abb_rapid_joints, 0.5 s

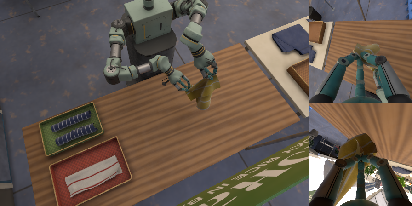R joints 98 30 -92 119 66 -70 -3, 570 11 201, 67 47 -57, -58 82 0, 3, tips 0 -7 148, 8 7 146, -8 6 147. L joints 136 -7 -126 45 -104 108 -50, 645 64 432, 52 38 -77, 58 -81 0, 0, tips 0 9 148, 4 -5 149, -6 -5 148. Torso joints 257. Base. Camera 937 -391 1203, -34 16 -93, 42 91 1
T_ROB_R: MoveAbsJ [97.7,30.5,-92.4,118.7,65.9,-69.6,-2.9], vmax, fine, tool0;
T_ROB_R: g_MoveTo 2.8;
T_ROB_R: Set_thumb [0.0,-7.4,148.0];
T_ROB_R: Set_index [8.1,6.6,146.1];
T_ROB_R: Set_middle [-8.2,6.5,146.9];
T_ROB_L: MoveAbsJ [135.8,-7.5,-126.2,44.9,-104.5,107.9,-50.1], vmax, fine, tool0;
T_ROB_L: g_MoveTo 0.0;
T_ROB_L: Set_thumb [0.0,9.1,148.4];
T_ROB_L: Set_index [3.7,-5.5,148.8];
T_ROB_L: Set_middle [-6.5,-5.1,148.2];
Set_torso [256.6];
Set_base [0.0,0.0,0.0];

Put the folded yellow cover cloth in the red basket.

T_ROB_R: MoveAbsJ [99.4,31.9,-92.2,121.7,67.7,-71.0,-1.5], vmax, fine, tool0;
T_ROB_R: g_MoveTo 54.3;
T_ROB_R: Set_thumb [0.0,-34.7,146.3];
T_ROB_R: Set_index [29.8,17.3,146.8];
T_ROB_R: Set_middle [-30.9,18.0,146.2];
T_ROB_L: MoveAbsJ [135.8,-7.5,-126.2,44.8,-104.4,108.0,-50.2], vmax, fine, tool0;
T_ROB_L: g_MoveTo 23.1;
T_ROB_L: Set_thumb [0.0,-13.3,135.6];
T_ROB_L: Set_index [-21.8,12.0,128.0];
T_ROB_L: Set_middle [17.5,10.4,129.3];
